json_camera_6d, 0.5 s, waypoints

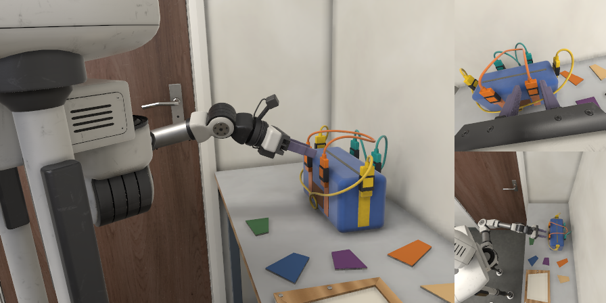R 195 -3 933, 93 31 21, 13 25 -96, 39. Base. Camera 467, -6 -96 -28
{"arm": {"position": [0.195, -0.003, 0.933], "rotation": [0.345, -0.919, -0.193, 0.131, 0.251, -0.959], "gripper": 0.039}, "base": [0.000, 0.000, 0.000]}

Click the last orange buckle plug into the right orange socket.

{"arm": {"position": [0.133, -0.068, 0.906], "rotation": [0.350, -0.916, -0.196, 0.126, 0.254, -0.959], "gripper": 0.079}, "base": [0.000, 0.000, 0.000]}
